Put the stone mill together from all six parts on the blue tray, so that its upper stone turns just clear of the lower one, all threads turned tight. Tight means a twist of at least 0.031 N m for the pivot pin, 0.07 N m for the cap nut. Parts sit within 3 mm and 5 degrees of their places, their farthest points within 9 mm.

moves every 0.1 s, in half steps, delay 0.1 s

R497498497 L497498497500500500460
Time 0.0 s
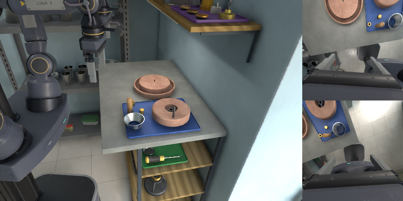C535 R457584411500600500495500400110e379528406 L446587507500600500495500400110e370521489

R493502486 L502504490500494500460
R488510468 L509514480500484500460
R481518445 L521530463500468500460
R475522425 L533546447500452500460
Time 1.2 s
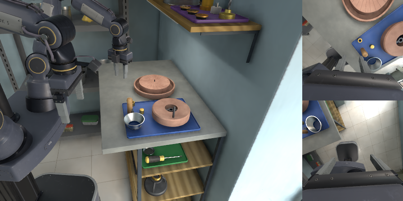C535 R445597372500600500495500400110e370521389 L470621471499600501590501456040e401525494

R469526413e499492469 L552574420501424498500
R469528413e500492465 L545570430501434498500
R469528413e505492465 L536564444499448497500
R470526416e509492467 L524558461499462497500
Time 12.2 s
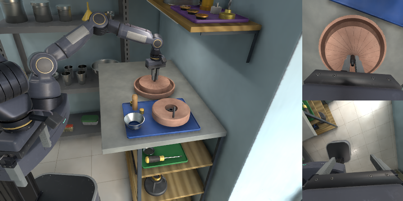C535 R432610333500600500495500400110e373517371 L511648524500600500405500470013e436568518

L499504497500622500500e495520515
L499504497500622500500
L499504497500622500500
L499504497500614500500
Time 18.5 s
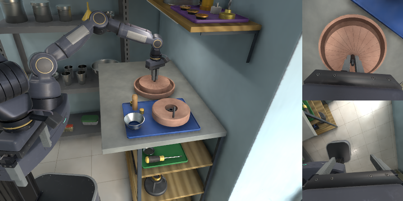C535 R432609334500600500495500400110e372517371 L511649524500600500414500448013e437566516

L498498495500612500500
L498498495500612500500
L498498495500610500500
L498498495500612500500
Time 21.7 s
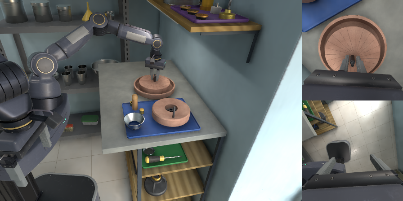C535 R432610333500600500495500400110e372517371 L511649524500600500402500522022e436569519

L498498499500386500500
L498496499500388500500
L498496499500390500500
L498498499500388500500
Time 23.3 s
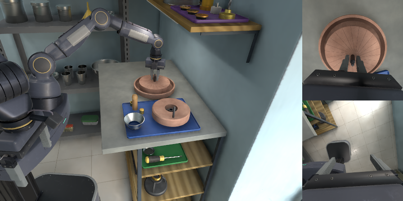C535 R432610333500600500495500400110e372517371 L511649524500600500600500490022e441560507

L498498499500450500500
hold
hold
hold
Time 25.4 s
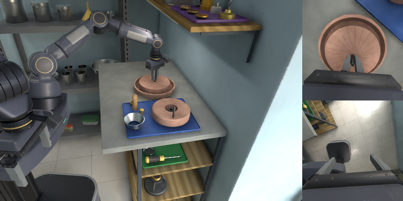C535 R432610334500600500495500400110e372517371 L511649524500600500419500441013e437566516

L497498497500612500500
L497498497500614500500
L497498497500612500500
L497498497500614500500
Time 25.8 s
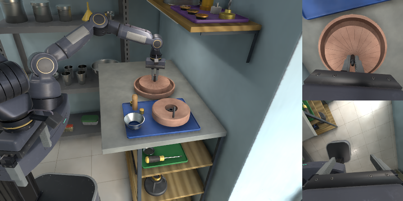C535 R432609334500600500495500400110e372517372 L511649524500600500402500519013e436569519

L497498497500610500500
L497498497500612500500e496518514
L497498497500590500500
L497498497500550500500
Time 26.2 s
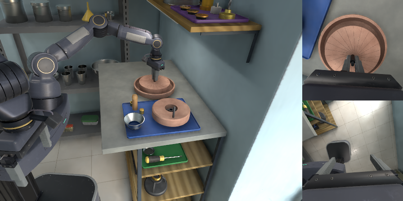C535 R432609334500600500495500400110e372517372 L511649524500600500445500584013e435571521

hold
hold
L497498497500498500510
L497498497500498500509
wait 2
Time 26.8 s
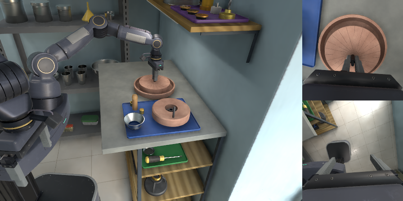C535 R432610334500600500495500400110e372517372 L511649524500600500457500590013e435572522

hold
L496498498
L496498498500494500500
L497498501500458500500
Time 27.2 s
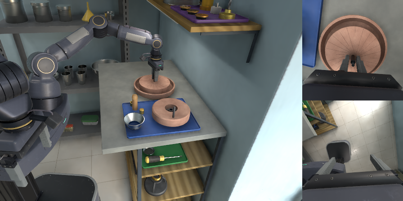C535 R432610333500600500495500400110e372517371 L511649524500600500456500590022e435572522

L498498499500414500500
L498498499500390500500
L499498497500386500500
L498496499500384500500e504490491
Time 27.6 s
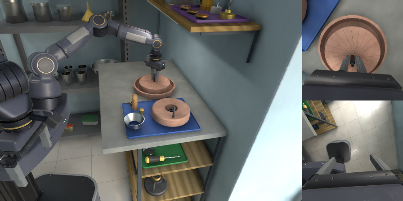C535 R432610333500600500495500400110e372517371 L511649524500600500418500557022e435570520

L498496499500384500500
L498498499500382500500
L498498499500384500500
L498498499500384500500
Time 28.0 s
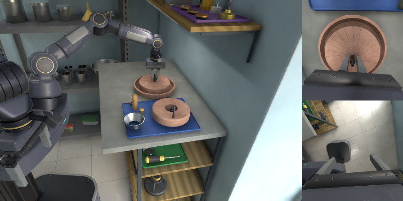C535 R432610333500600500495500400110e372517371 L511649524500600500403500477022e436568518

L499498497500382500500e504490486
L496498498500384500500
L496496498500386500500
L498496499500384500500
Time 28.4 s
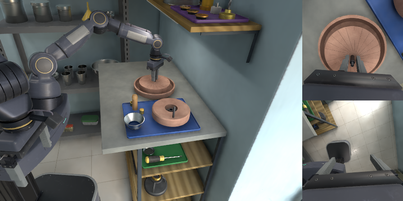C535 R432610333500600500495500400110e372517371 L511649524500600500452500412022e437565515

L499498497500384500500e508494486
L498498499500384500500
L498498499500384500500
L498498499500386500500
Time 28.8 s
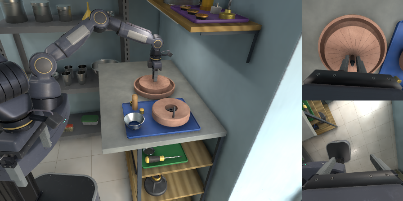C535 R432610333500600500495500400110e372517372 L511649524500600500534500406022e438563512

L498498499500384500500
L498498499500384500500
L499496497500384500500e507494485
L496498498500384500500
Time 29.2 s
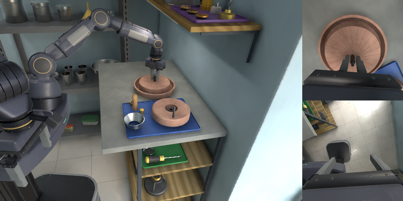C535 R432610333500600500495500400110e372517372 L511649524500600500593500462022e440561508

L498498499500388500500
L498498499500428500500
hold
L496498498500494500500
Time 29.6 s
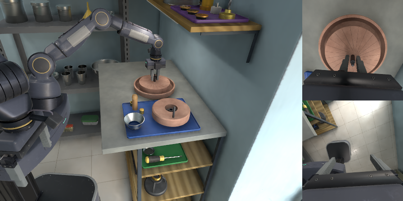C535 R432610333500600500495500400110e372517372 L511649524500600500594500533022e442559505

hold
L498498499
L498498499501500498487
hold
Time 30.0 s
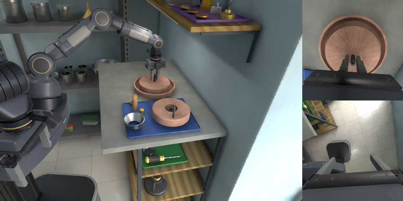C535 R432610333500600500495500400110e372517371 L511649524500600500593500536022e442559504

hold
hold
hold
hold
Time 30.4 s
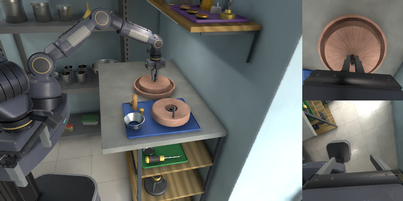C535 R432610333500600500495500400110e372517371 L511649524501600500593499536013e441559504

L496498498500506500500
L496498498500546500496
L496498498500590500504
L496498498502616501500
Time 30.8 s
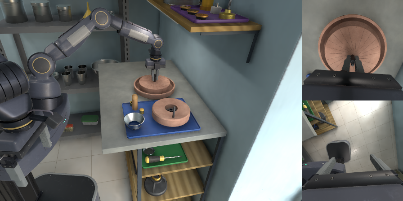C535 R432610333500600500495500400110e372517371 L511649524501600500599499514013e441559505

L496498498502620501500e495514522
L498498499500620500500
L498498499500620500500
L498498499502620501500
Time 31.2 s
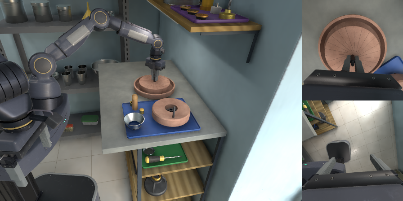C535 R432610333500600500495500400110e372517372 L511649524500600500575500434013e439561509

L499498497500622500500
L499498497500622500500
L499498497500620500500e494516519
L499498497500622500500
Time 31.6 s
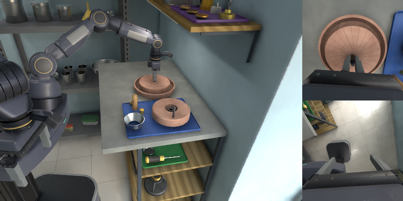C535 R432610333500600500495500400110e372517372 L511649524500600500496500400013e438563512

L499500497500622500500
L499500497500624500500
L497500497500622500500
L497500497500620500500
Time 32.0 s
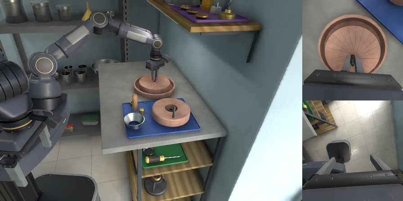C535 R432610333500600500495500400110e372517371 L511649524500600500420500440013e437566516

L497500497500620500500e494518517
L497500497500622500500
L497500497500618500500
L497500497500604500500
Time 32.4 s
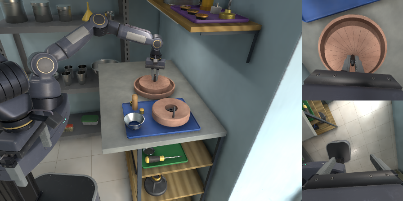C535 R432610334500600500495500400110e372517371 L511649524500600500403500523013e436569519

L497500497500588500500
L497498497500566500500
L497498497500550500500
L497498497500536500500
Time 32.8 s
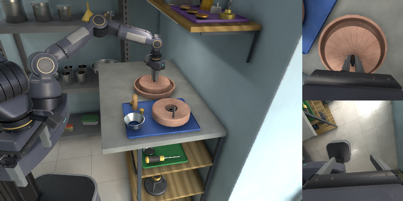C535 R432610333500600500495500400110e372517371 L511649524500600500432500573014e435571520

L499498497500526500500
L498498499500514500500
hold
hold
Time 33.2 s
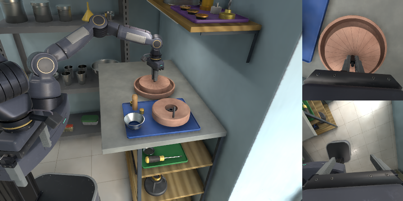C535 R432610333500600500495500400110e372517371 L511649524500600500444500583013e435571521

L500498500501502498515
hold
hold
hold
L497490497
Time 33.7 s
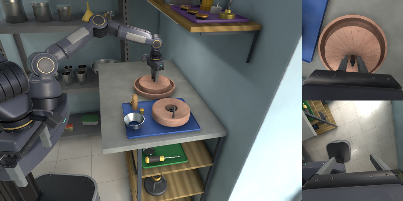C535 R432610333500600500495500400110e372517371 L511649524500600500445500583028e435571521

L497470497
L495450496e495484498
L492440490e488476497
L481450474e484468497
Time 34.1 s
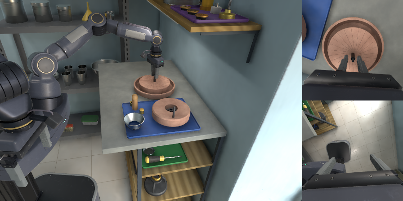C535 R432610333500600500495500400110e372517371 L511642524501600500445500583028e434569521

L468476450e478464499
L453502428
L440522409500504500500
L433530397499506502500
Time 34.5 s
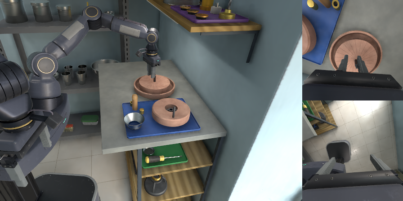C535 R432610333500600500495500400110e372517371 L504639512501600500445500583028e429561520

L430532393499506502500
L432532394500506500522
L432532399500506500500e496482489
L441530412498506499500
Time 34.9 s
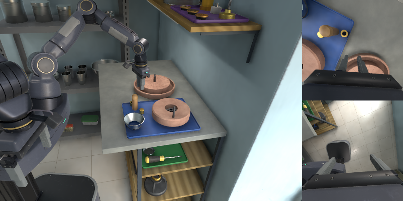C535 R432610333500600500495500400110e372517371 L490646490500600501449499586028e425554518

L452530426497506501500
L467530448
L481528469
L490520489
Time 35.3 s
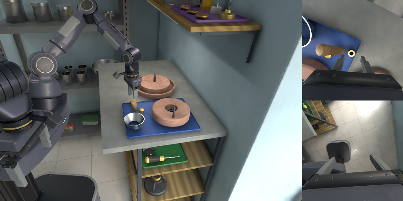C535 R432610333500600500495500400110e373517371 L481653477500600500452500587050e426553516

L495508498
hold
hold
L500498500
L500504500
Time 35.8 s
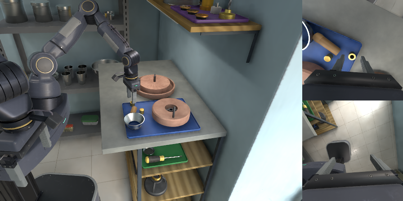C535 R432610333500600500495500400110e372517371 L480655476500600500452500587050e428554516

L503518499
L503528499
L501528498
L498520499
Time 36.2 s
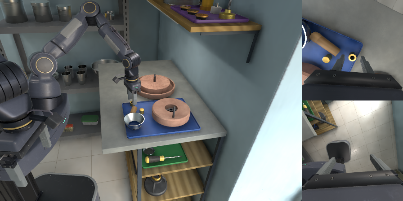C535 R432610333500600500495500400110e372517371 L481658476500600500451500587050e429556516

hold
L498500499
hold
hold
L498498499501500498470
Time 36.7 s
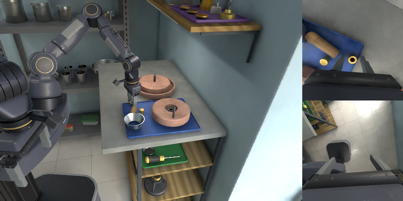C535 R432610333500600500495500400110e372517371 L481661476500600500452500587050e431557516

hold
hold
hold
hold
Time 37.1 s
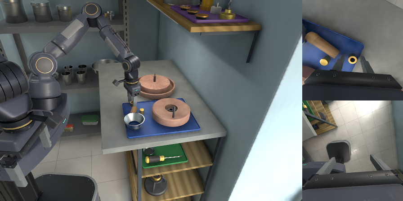C535 R432610333500600500495500400110e372517371 L481661476501600500452500588045e431557516

hold
hold
hold
L500492500500500500494
L500478500
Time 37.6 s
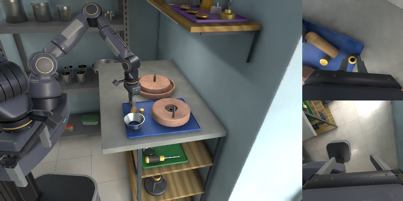C535 R432610333500600500495500400110e372517371 L481661476500600500452500588025e431557516

L506464511
L516454532500496500500
L533450557500492500500
L549448577500490500500
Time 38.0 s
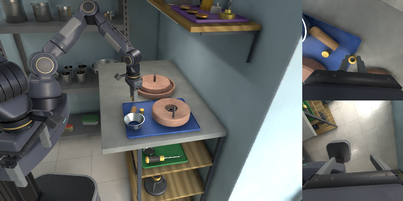C535 R432610333500600500495500400110e372517371 L484653480501600500450500587025e428554516

L557448592500488500500e490512517
L559448597500488500500
L561448598500488500500
L558450594502488501500
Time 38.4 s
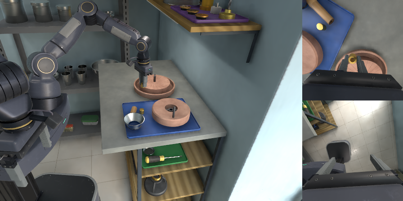C535 R432610333500600500495500400110e372517371 L496643500500600499443501582025e425556519

L554454588503490499500
L551458580501490498500
L542468567501492498500
L530484549503494499500
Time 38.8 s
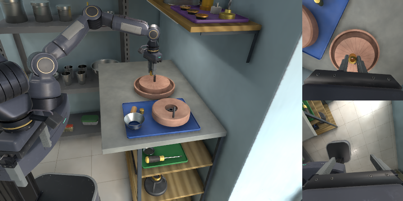C535 R432610333500600500495500400110e372517371 L508634518500600499437501577025e429560519

L518498532503496499500
L509512515
L501514503500498500500
L498508499
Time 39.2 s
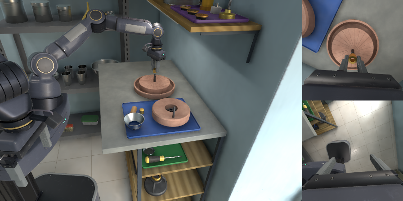C535 R432610333500600500495500400110e372517371 L511635524500600500435500576025e433565519

hold
hold
hold
L497506497
L497514497
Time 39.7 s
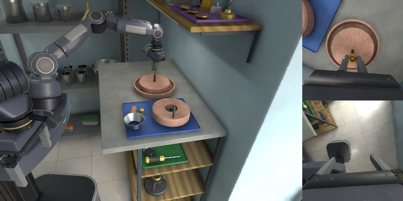C535 R432610333500600500495500400110e372517371 L511635524500600500434500576025e434565519

L497518497
L496518498
L496518498
L498520499
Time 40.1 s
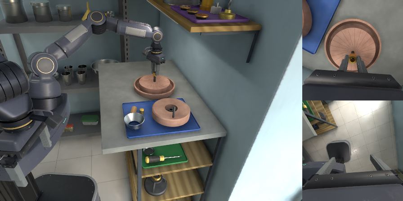C535 R432610333500600500495500400110e372517371 L511640524500600500435500576025e434567519

L498522499
L498526499e503518508
L498528499
L498528499
